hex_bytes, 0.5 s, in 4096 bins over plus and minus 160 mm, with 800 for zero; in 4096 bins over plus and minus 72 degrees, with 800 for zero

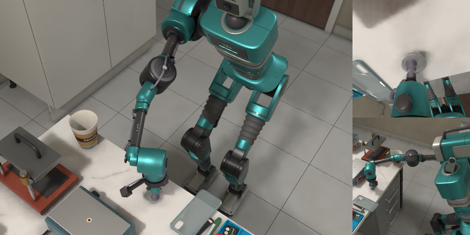R -38 1056 624, 0 100 0, -70 0 71, 0. Camera 1058, 2 74 67, 100 -2 0

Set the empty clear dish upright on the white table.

7FC7FC80C800800800000
